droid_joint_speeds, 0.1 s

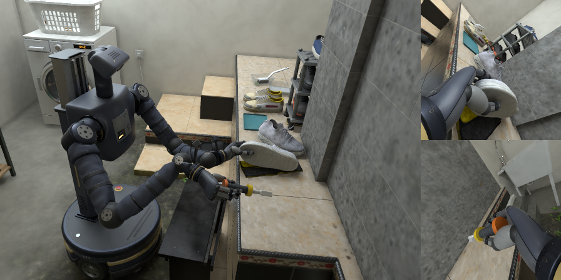R joints 50 32 -33 105 -6 -75 129, 711 -248 864, 91 33 -25, 35 -94 4, 18, tips 15 29 125, 23 63 126, 7 61 125, -10 41 61, -21 40 56. L joints 38 0 -37 80 -65 -89 162, 689 182 759, 97 23 3, 23 -97 6, 52, tips 15 -15 124, 21 -79 125, 4 -85 125, -13 -82 121, -28 -78 110. Torso joints 400. Base. Camera 827 -1069 1564, -22 82 -53, 95 30 6

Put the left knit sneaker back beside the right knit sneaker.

[0.00, 0.00, 0.00, 0.00, 0.00, 0.00, 0.00, 0.97, 0.000, 0.000, 0.000, 0.000, 0.000, 0.000, 0.000, 0.000, 0.000, 0.000, 0.000, 0.000, 0.000, 0.000, 0.000, 0.00, 0.00, 0.00, 0.00, 0.00, 0.00, 0.00, 0.60, -0.010, 0.190, 0.060, 0.010, -0.120, 0.030, 0.000, -0.060, 0.010, -0.007, -0.034, 0.003, 0.000, 0.000, 0.000, 0.000, 0.000, 0.000, 0.00]
